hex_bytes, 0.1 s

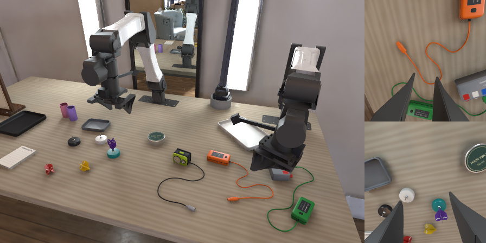R -221 433 802, -3 100 0, 95 2 -32, 75. L 209 461 536, -12 99 -1, 63 8 77, 33. Camera 560, 0 52 86, 100 -1 0

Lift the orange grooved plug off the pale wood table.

80080080080080080000082B7A682780B80D7248F5
